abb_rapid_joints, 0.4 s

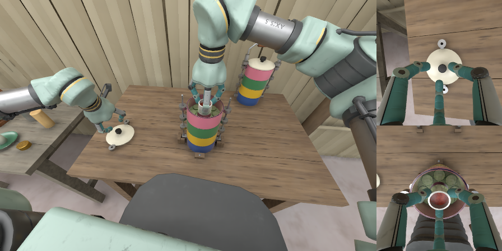R joints 103 7 -78 91 -126 128 -26, 461 37 220, 6 1 -100, -41 -91 -3, 39, tips 0 -27 146, 23 14 146, -25 15 146. L joints 96 78 -92 132 -143 105 -38, 418 406 97, 35 17 -92, 51 -86 4, 42, tips 0 29 146, 25 -15 147, -25 -15 147. Torso joints 255. Base. Head 12 48. Camera 102 19 508, 65 14 -75, 21 -98 0
T_ROB_R: MoveAbsJ [103.2,7.3,-78.4,90.7,-125.9,127.9,-26.0], vmax, fine, tool0;
T_ROB_R: g_MoveTo 39.0;
T_ROB_R: Set_thumb [0.0,-26.6,146.3];
T_ROB_R: Set_index [22.8,14.0,146.1];
T_ROB_R: Set_middle [-25.2,14.7,146.2];
T_ROB_L: MoveAbsJ [95.5,78.5,-92.5,131.7,-143.1,105.4,-38.4], vmax, fine, tool0;
T_ROB_L: g_MoveTo 42.4;
T_ROB_L: Set_thumb [0.0,29.2,146.5];
T_ROB_L: Set_index [25.2,-14.6,146.6];
T_ROB_L: Set_middle [-25.4,-14.6,146.7];
Set_torso [254.9];
Set_base [0.0,0.0,0.0];
Set_head [11.9,48.1];

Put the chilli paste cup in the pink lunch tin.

T_ROB_R: MoveAbsJ [101.9,7.4,-78.7,90.9,-126.0,127.1,-25.6], vmax, fine, tool0;
T_ROB_R: g_MoveTo 24.5;
T_ROB_R: Set_thumb [-1.0,-10.5,139.3];
T_ROB_R: Set_index [3.8,2.2,136.5];
T_ROB_R: Set_middle [-4.5,2.3,137.0];
T_ROB_L: g_MoveTo 42.8;
T_ROB_L: Set_thumb [0.0,29.1,146.5];
T_ROB_L: Set_middle [-25.8,-14.7,146.8];
Set_base [0.0,-0.1,0.0];
